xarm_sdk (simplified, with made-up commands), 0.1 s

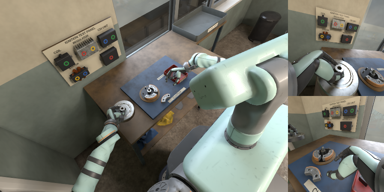R 468 -223 845, -14 72 -68, 98 19 0, 23, tips 12 15 104, 12 64 105, 6 36 62. L 506 110 893, 12 -81 -57, -99 -15 0, 12, tips 13 -22 104, 12 -55 105, 6 -38 52. Base. Camera 124 232 1529, 46 -33 -82, -68 -73 -9
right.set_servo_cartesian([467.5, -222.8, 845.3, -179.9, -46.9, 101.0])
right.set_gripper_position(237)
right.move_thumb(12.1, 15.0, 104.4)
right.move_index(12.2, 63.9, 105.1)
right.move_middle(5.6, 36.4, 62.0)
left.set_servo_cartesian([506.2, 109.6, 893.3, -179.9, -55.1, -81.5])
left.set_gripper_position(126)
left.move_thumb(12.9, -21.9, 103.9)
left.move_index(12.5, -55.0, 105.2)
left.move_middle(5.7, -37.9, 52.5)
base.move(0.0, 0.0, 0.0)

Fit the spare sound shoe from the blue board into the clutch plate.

right.set_servo_cartesian([449.8, -184.0, 842.2, -180.2, -47.4, 98.0])
right.move_thumb(12.2, 14.8, 104.4)
right.move_index(12.2, 63.8, 105.1)
right.move_middle(5.6, 36.5, 61.4)
left.set_servo_cartesian([506.1, 110.0, 894.6, -179.9, -55.1, -81.6])
left.set_gripper_position(0)
left.move_thumb(17.7, -50.0, 92.0)
left.move_index(18.1, -26.9, 92.3)
left.move_middle(5.7, -37.9, 52.4)
